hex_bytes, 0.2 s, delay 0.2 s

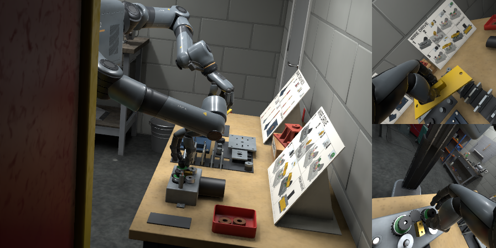R 46 587 1469, 0 100 1, -61 -1 79, 33, tips 17 22 124, 26 71 125, 6 72 125, -13 41 64. L 173 489 1761, 0 100 0, -93 0 38, 7, tips 17 -34 123, 24 -57 125, 6 -57 124, -14 -43 56. Base. Camera 1534, 3 30 95, 100 -10 0

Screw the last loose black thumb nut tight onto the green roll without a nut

7FC80080B80A80829EA81800800800800800800800800800800800800800800800800800800FFF800800800800800800800800800800800800800800800
